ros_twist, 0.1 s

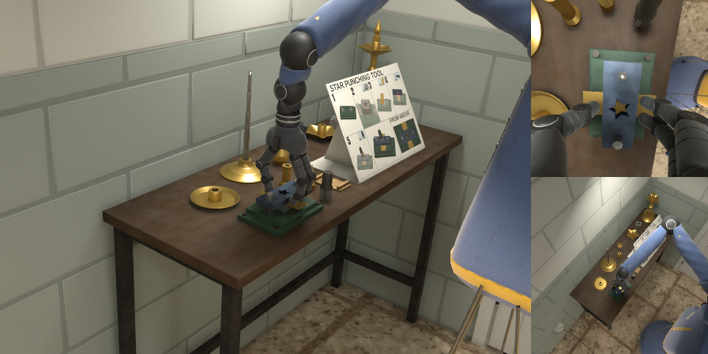R 680 13 71, -1 0 -100, -100 -8 1, 64, tips 0 -44 176, 15 43 178, -15 43 178. Base. Camera -216 1115 741, 60 -69 -41, -74 -67 6

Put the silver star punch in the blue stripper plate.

twist: {linear: {x: 0.000, y: 0.000, z: 0.000}, angular: {x: 0.00, y: 0.00, z: 0.00}}
gripper: {position: 0.068}
thumb: {thumb_x: 0.000, thumb_y: 0.000, thumb_z: 0.000}
index: {index_x: 0.000, index_y: 0.000, index_z: 0.000}
middle: {middle_x: 0.000, middle_y: 0.000, middle_z: 0.000}
cmd_vel: {linear: {x: 0.000, y: 0.000}, angular: {z: 0.00}}
